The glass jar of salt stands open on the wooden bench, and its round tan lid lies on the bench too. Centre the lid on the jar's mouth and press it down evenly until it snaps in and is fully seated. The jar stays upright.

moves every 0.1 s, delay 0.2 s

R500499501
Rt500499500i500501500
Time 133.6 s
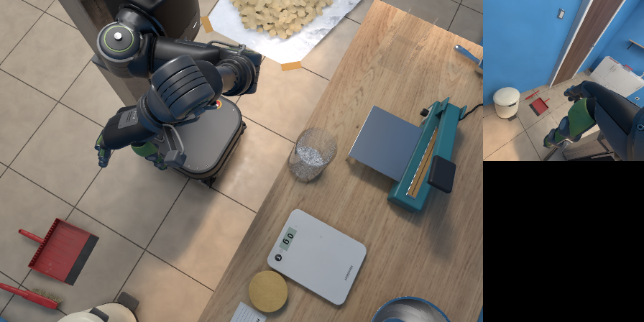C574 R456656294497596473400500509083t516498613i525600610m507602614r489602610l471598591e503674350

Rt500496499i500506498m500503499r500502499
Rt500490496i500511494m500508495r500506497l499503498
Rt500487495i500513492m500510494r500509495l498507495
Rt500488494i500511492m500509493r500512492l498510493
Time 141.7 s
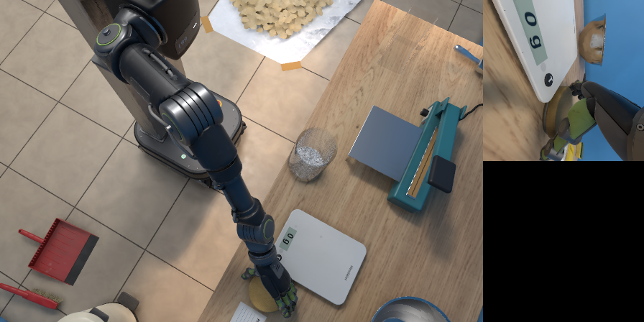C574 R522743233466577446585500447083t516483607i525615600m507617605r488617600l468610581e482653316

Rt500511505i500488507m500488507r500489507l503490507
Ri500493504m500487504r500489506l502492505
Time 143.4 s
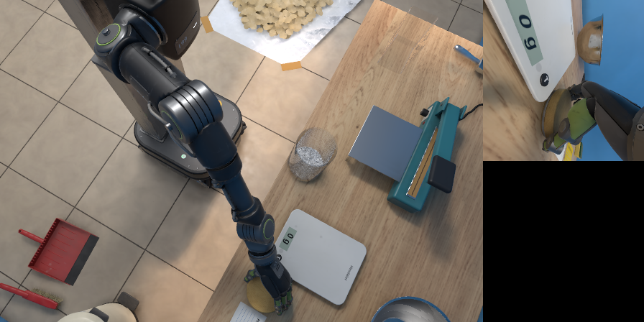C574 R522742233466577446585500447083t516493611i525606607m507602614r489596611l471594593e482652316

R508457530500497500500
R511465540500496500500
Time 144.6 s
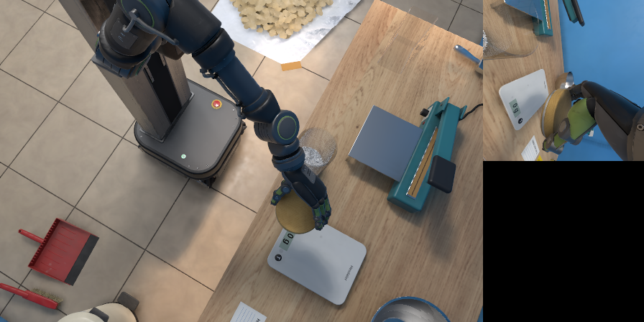C574 R538697281478577440594500465083t516493611i525606607m507603614r489596611l471594593e471618350

R518497554501493500500e495496513
R518500552501492500500e495498505
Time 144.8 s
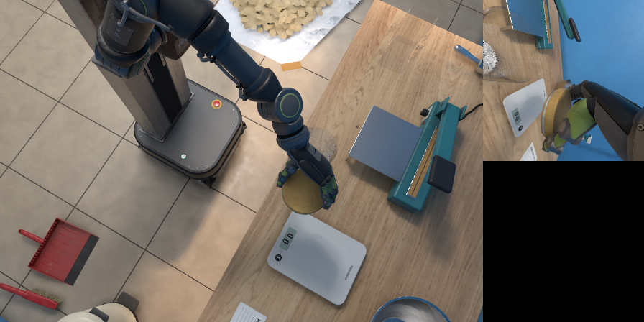C574 R540695288481577439595499469083t516493611i525606607m507603614r489596611l471594593e468615353

R514503544500494500500e498500498
R511504535500496500500e501501493
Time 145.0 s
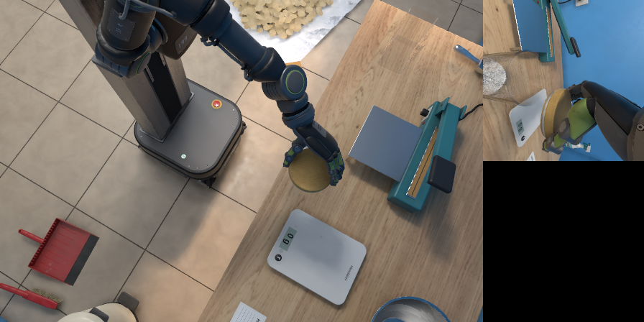C574 R545694303485577438597500476083t516493611i525606607m507603614r489596611l471594593e466614357

R508505525e503501492
R506504516e504502494
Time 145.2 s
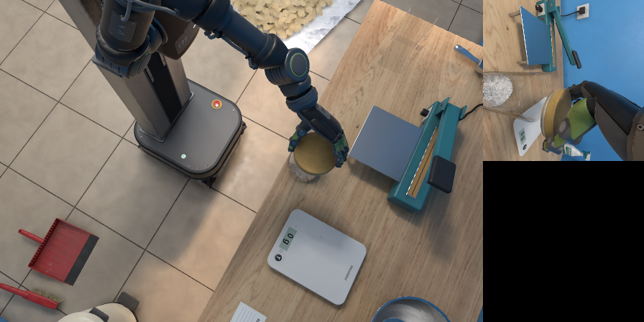C574 R548695312488577437598499480083t516493611i525606607m507603614r489596611l471594593e466614357

R503505508
R501505503
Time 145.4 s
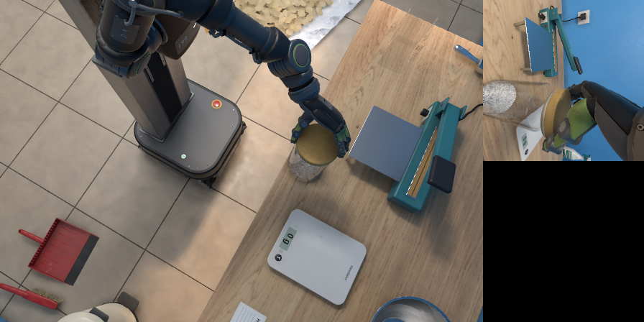C574 R550696317488577437598500481083t516493611i525606607m507603614r489596611l471594593e466614356

R500505501
R499503500
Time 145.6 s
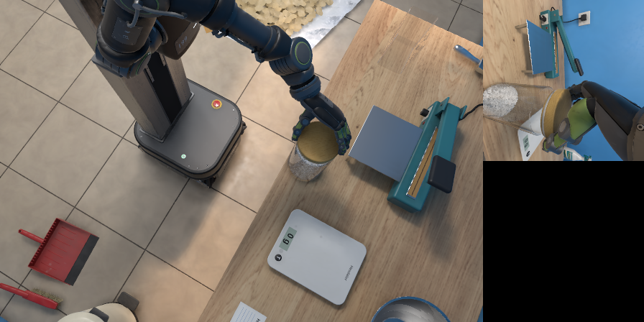C574 R550697318488577437598500481083t516493611i525606607m507603614r489596611l471594593e467615355

R499501500
hold
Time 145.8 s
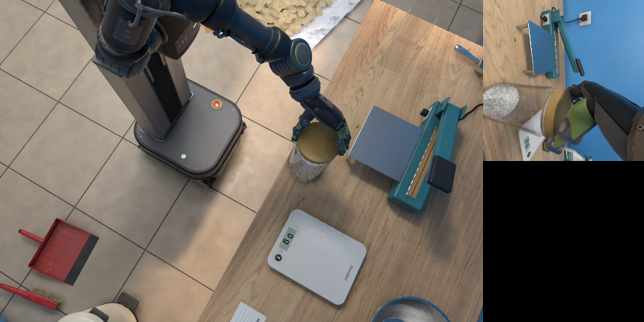C574 R550698318488577437598500481083t516493611i525606607m507603614r489596611l471594593e468615356

hold
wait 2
R500500500
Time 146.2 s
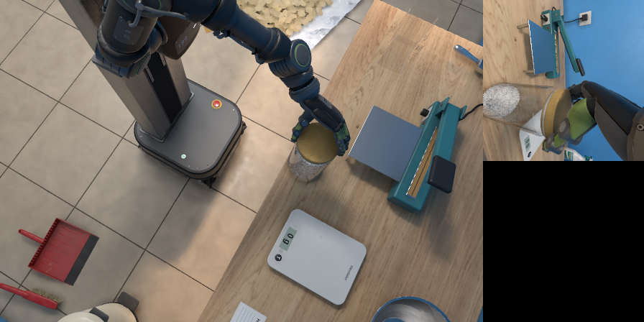C574 R550699318488577437598500481083t516493611i525606607m507603614r489596611l471594593e468615356

hold
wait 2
R500500502
